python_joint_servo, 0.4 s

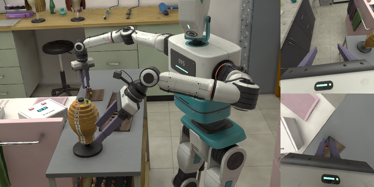R joints 93 73 -114 41 107 -77 54, 390 -713 45, 0 0 -100, -100 -4 0, 20. L joints 117 56 -101 95 -89 58 21, 632 252 325, 66 -25 -71, -35 -93 -1, 91. Torso joints 403. Base. Camera 946 1288 994, -37 -81 -45, -90 44 -6
right.servo_j([1.628, 1.278, -1.992, 0.722, 1.861, -1.342, 0.935])
right.gripper.move(0.020)
left.servo_j([2.039, 0.972, -1.755, 1.656, -1.561, 1.018, 0.373])
left.gripper.move(0.091)
torso.move(0.403)
base.move(0.000, 0.000, 0.000)

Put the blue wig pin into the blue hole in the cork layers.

right.gripper.move(0.000)
